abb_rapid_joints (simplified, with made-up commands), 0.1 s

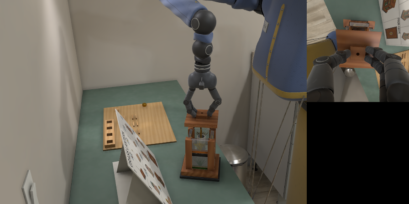R joints 105 5 -106 128 -70 3 -132, 463 117 255, 0 0 -100, 96 -29 0, 38, tips 0 -31 176, 15 30 178, -15 30 178. Torso joints 878. Base. Camera 707 1293 850, -4 -91 -41, -100 7 -6
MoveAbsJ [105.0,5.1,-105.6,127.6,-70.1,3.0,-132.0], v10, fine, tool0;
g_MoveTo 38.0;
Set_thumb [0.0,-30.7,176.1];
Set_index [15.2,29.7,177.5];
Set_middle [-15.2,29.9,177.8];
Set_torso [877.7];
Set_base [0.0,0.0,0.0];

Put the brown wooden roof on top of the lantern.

MoveAbsJ [107.6,2.1,-107.6,124.6,-66.7,4.6,-132.2], v200, fine, tool0;
g_MoveTo 23.5;
Set_thumb [0.0,-8.4,168.3];
Set_index [15.2,12.9,172.5];
Set_middle [-15.2,12.0,172.9];
Set_torso [876.5];
Set_base [0.0,-0.1,0.0];
